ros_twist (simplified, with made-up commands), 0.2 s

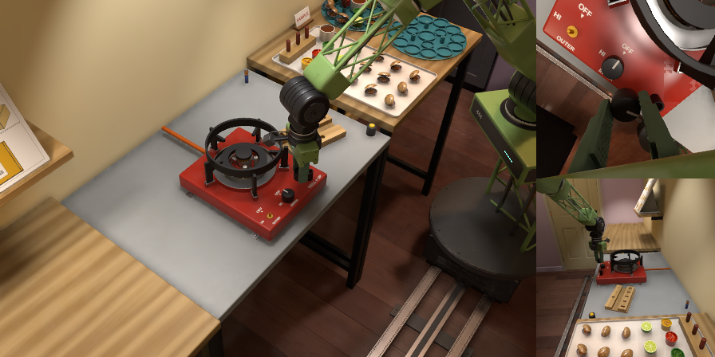R 866 248 938, 0 0 -100, 10 -99 -1, 33. Base. Camera 1143 1233 1998, -13 -68 -72, -98 19 0

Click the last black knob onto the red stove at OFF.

twist: {linear: {x: 0.048, y: 0.037, z: -0.002}, angular: {x: 0.00, y: -0.01, z: 0.71}}
gripper: {position: 0.024}
cmd_vel: {linear: {x: 0.000, y: 0.000}, angular: {z: 0.00}}
